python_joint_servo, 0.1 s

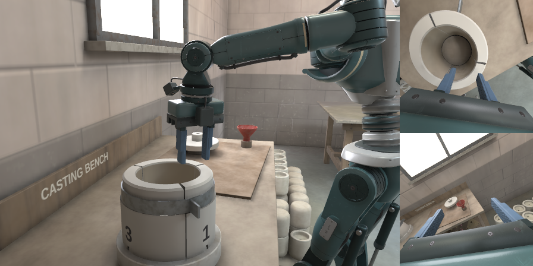R joints -33 28 76 134 -64 76 -26, 278 -388 385, 82 52 -22, 48 -85 -20, 110. L joints 79 134 -93 94 -80 76 -49, 73 675 226, 7 0 -100, -13 -99 -1, 49. Torso joints 479. Base. Camera -453 1074 434, 76 -60 -23, -62 -79 1
right.servo_j([-0.572, 0.488, 1.326, 2.340, -1.109, 1.332, -0.449])
right.gripper.move(0.110)
left.servo_j([1.382, 2.342, -1.629, 1.633, -1.403, 1.319, -0.862])
left.gripper.move(0.049)
torso.move(0.479)
base.move(0.000, 0.000, 0.000)

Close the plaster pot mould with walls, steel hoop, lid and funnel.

right.servo_j([-0.572, 0.489, 1.327, 2.340, -1.108, 1.332, -0.448])
left.servo_j([1.376, 2.323, -1.608, 1.771, -1.413, 1.289, -0.697])
left.gripper.move(0.076)
